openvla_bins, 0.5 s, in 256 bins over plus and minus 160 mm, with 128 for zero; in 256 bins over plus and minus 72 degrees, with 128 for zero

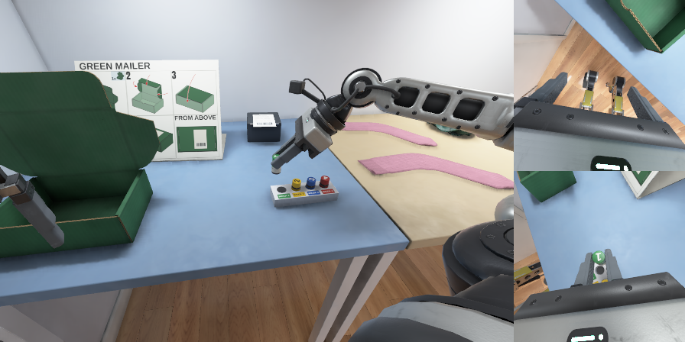R 48 -27 473, -65 56 51, 14 -57 81, 21. L -295 98 224, 0 82 57, 81 -34 48, 110. Base. Head -36 35. Camera 351, 0 -82 -57

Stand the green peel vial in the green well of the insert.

170 137 111 128 135 133 30 128 128 128 128 128 128 255 128 128 128 128 128
